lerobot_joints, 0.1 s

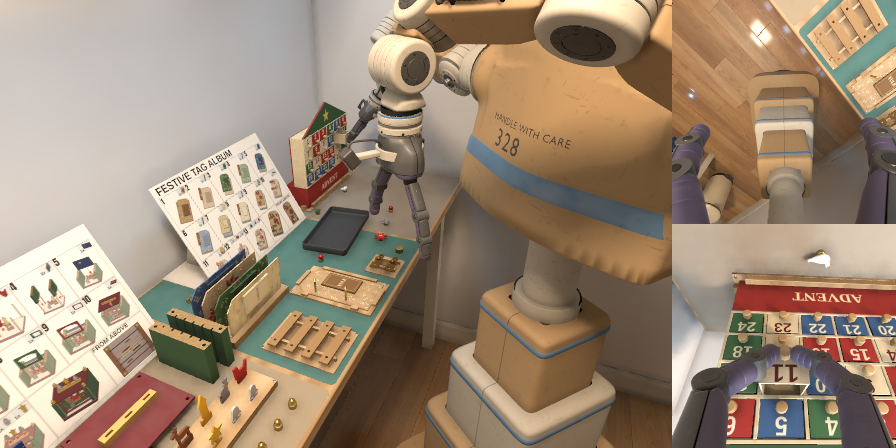R joints -28 102 -109 64 63 -6 78, 37 -838 178, 38 -42 -83, 76 65 2, 7, tips 0 -11 146, 0 13 147. L joints 125 -13 -102 77 -78 37 -90, 346 -12 335, 0 0 -100, 0 -100 0, 126, tips 0 75 146, 0 -74 147. Torso joints 578. Base. Camera 653 499 679, -33 -81 -49, -92 40 -5
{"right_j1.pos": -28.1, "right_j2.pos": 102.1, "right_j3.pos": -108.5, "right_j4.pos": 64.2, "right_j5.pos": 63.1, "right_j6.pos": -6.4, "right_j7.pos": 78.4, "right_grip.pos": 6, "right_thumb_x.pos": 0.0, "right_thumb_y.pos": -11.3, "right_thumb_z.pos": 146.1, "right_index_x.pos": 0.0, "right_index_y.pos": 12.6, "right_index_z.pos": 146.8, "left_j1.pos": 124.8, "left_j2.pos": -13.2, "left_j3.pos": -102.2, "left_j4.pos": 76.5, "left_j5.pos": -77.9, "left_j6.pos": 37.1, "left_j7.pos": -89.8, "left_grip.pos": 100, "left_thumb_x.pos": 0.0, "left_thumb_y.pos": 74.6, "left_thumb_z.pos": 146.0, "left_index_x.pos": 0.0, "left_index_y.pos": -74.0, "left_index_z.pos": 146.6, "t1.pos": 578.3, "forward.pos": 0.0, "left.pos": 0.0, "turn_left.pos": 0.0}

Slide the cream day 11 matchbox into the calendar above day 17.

{"right_j1.pos": -27.2, "right_j2.pos": 101.3, "right_j3.pos": -107.3, "right_j4.pos": 59.7, "right_j5.pos": 61.0, "right_j6.pos": -3.9, "right_j7.pos": 81.2, "right_grip.pos": 0, "right_thumb_x.pos": 0.0, "right_thumb_y.pos": -6.8, "right_thumb_z.pos": 144.4, "right_index_x.pos": 0.0, "right_index_y.pos": 6.2, "right_index_z.pos": 144.6, "left_j1.pos": 124.8, "left_j2.pos": -13.2, "left_j3.pos": -102.3, "left_j4.pos": 76.4, "left_j5.pos": -77.9, "left_j6.pos": 37.1, "left_j7.pos": -89.9, "left_grip.pos": 100, "left_thumb_x.pos": 0.0, "left_thumb_y.pos": 74.6, "left_thumb_z.pos": 146.0, "left_index_x.pos": 0.0, "left_index_y.pos": -74.0, "left_index_z.pos": 146.6, "t1.pos": 578.3, "forward.pos": 0.0, "left.pos": 0.0, "turn_left.pos": 0.0}
